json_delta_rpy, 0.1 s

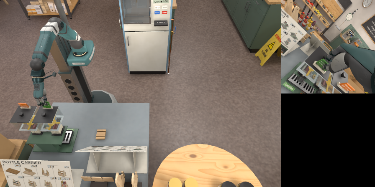R 50 -680 1177, -4 -10 -99, 2 -100 10, 0, tips 15 39 124, 24 54 125, 6 54 124. Base. Camera 716 -1352 2067, -6 64 -76, 100 4 -5

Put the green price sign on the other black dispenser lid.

{"arm": {"position": {"x": 0.1, "y": -0.2, "z": -1.5}, "rotation": {"roll": 0.4, "pitch": -0.2, "yaw": 0.1}}}
